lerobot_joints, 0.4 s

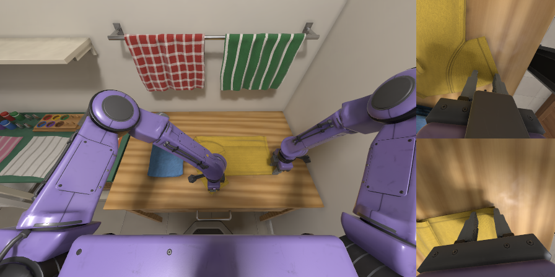R joints 125 20 -4 111 -30 -17 -71, 422 -336 826, 0 0 -100, -100 -1 0, 36. L joints 105 -2 46 107 -72 -51 25, 338 -22 827, 0 0 -100, -100 -1 0, 36. Torso joints 803. Base. Head 0 54. Camera 123 0 1509, 58 0 -81, 0 -100 0
{"right_j1.pos": 125.3, "right_j2.pos": 19.8, "right_j3.pos": -3.6, "right_j4.pos": 110.5, "right_j5.pos": -29.9, "right_j6.pos": -17.5, "right_j7.pos": -71.3, "right_grip.pos": 38, "left_j1.pos": 105.2, "left_j2.pos": -2.2, "left_j3.pos": 46.5, "left_j4.pos": 106.8, "left_j5.pos": -71.8, "left_j6.pos": -51.3, "left_j7.pos": 25.2, "left_grip.pos": 38, "t1.pos": 803.0, "forward.pos": 0.0, "left.pos": 0.0, "turn_left.pos": 0.0, "pan.pos": 0.0, "tilt.pos": 54.5}

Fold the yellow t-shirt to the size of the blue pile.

{"right_j1.pos": 122.4, "right_j2.pos": 19.6, "right_j3.pos": -3.1, "right_j4.pos": 108.7, "right_j5.pos": -30.3, "right_j6.pos": -16.2, "right_j7.pos": -71.4, "right_grip.pos": 38, "left_j1.pos": 103.4, "left_j2.pos": -3.2, "left_j3.pos": 45.1, "left_j4.pos": 105.2, "left_j5.pos": -73.3, "left_j6.pos": -50.0, "left_j7.pos": 25.2, "left_grip.pos": 38, "t1.pos": 803.0, "forward.pos": 0.0, "left.pos": 0.0, "turn_left.pos": 0.0, "pan.pos": 0.2, "tilt.pos": 54.4}
